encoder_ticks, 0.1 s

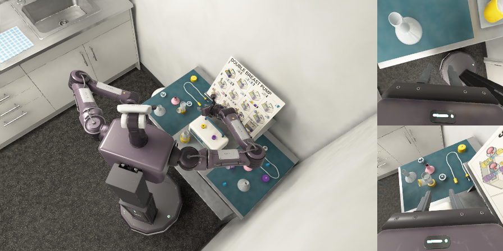R joints 101 72 -117 113 -31 7 -92, 523 -192 174, 40 56 -73, 71 -69 -13, 45. L joints 90 48 -118 128 -50 -21 -69, 352 100 64, 14 -25 -96, -76 -65 5, 39. Torso joints 819. Base. Camera -300 -266 1553, 44 8 -90, 31 -95 7
3194,2868,711,3335,1701,2128,1000,45,3067,2597,704,3500,1483,1807,1261,39,819,0,0,2048

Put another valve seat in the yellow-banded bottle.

3239,2888,759,3363,1607,2136,1159,45,3067,2597,703,3501,1484,1806,1261,39,819,0,0,2048
